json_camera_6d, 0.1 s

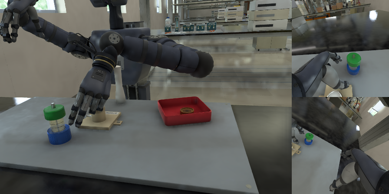R -394 -203 729, 6 94 35, -39 34 -86, 96, tips 15 -12 123, 21 106 124, 4 106 125, -13 107 122, -28 104 102. L -181 46 589, -41 87 27, -10 -34 93, 72, tips 15 -3 125, 24 -90 126, 6 -90 126, -10 -40 66, -21 -39 59. Camera 301, -6 -94 -35
{"right": {"position": [-0.394, -0.203, 0.729], "rotation": [0.919, 0.085, -0.384, -0.389, 0.341, -0.856], "gripper": 0.096, "thumb": [0.015, -0.012, 0.123], "index": [0.021, 0.106, 0.124], "middle": [0.004, 0.106, 0.125], "ring": [-0.013, 0.107, 0.122], "little": [-0.028, 0.104, 0.102]}, "left": {"position": [-0.181, 0.046, 0.589], "rotation": [-0.908, -0.352, -0.229, -0.104, -0.340, 0.935], "gripper": 0.072, "thumb": [0.015, -0.003, 0.125], "index": [0.024, -0.090, 0.126], "middle": [0.006, -0.090, 0.126], "ring": [-0.010, -0.040, 0.066], "little": [-0.021, -0.039, 0.059]}}

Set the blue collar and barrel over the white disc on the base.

{"right": {"position": [-0.394, -0.203, 0.729], "rotation": [0.919, 0.084, -0.384, -0.389, 0.341, -0.856], "gripper": 0.096, "thumb": [0.015, -0.012, 0.123], "index": [0.021, 0.106, 0.124], "middle": [0.004, 0.106, 0.125], "ring": [-0.013, 0.107, 0.122], "little": [-0.028, 0.104, 0.102]}, "left": {"position": [-0.185, 0.059, 0.583], "rotation": [-0.875, -0.407, -0.263, -0.122, -0.341, 0.932], "gripper": 0.072, "thumb": [0.015, -0.003, 0.125], "index": [0.024, -0.091, 0.126], "middle": [0.006, -0.091, 0.126], "ring": [-0.010, -0.040, 0.067], "little": [-0.021, -0.039, 0.059]}}
